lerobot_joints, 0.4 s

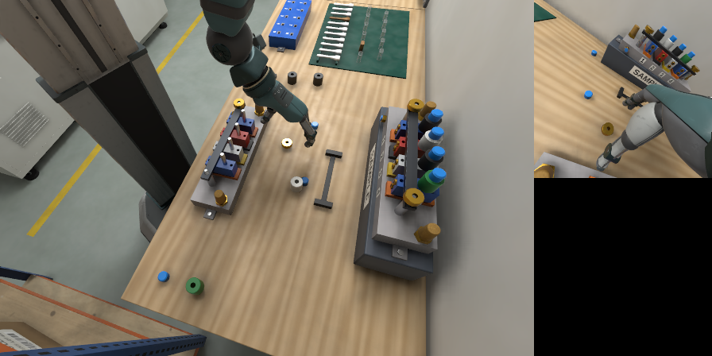R joints -25 72 117 -40 11, 425 194 65, -13 7 -99, 96 27 -11, 96, tips 15 -12 123, 21 103 125, 4 106 125. Torso joints 884. Base. Camera 679 -115 524, -37 34 -86, 73 68 -5
{"j1.pos": -25.1, "j2.pos": 71.9, "j3.pos": 116.9, "j4.pos": -40.3, "j5.pos": 11.3, "grip.pos": 100, "thumb_x.pos": 15.1, "thumb_y.pos": -12.3, "thumb_z.pos": 122.9, "index_x.pos": 20.8, "index_y.pos": 103.5, "index_z.pos": 124.9, "middle_x.pos": 4.3, "middle_y.pos": 106.0, "middle_z.pos": 125.2, "t1.pos": 884.0, "forward.pos": 0.0, "left.pos": 0.0, "turn_left.pos": 0.0}

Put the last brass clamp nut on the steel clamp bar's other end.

{"j1.pos": -25.7, "j2.pos": 74.9, "j3.pos": 115.7, "j4.pos": -44.7, "j5.pos": 6.0, "grip.pos": 72, "thumb_x.pos": 15.2, "thumb_y.pos": 7.1, "thumb_z.pos": 124.3, "index_x.pos": 20.7, "index_y.pos": 87.1, "index_z.pos": 125.6, "middle_x.pos": 4.4, "middle_y.pos": 88.6, "middle_z.pos": 125.3, "t1.pos": 883.9, "forward.pos": -0.1, "left.pos": 0.0, "turn_left.pos": 0.0}
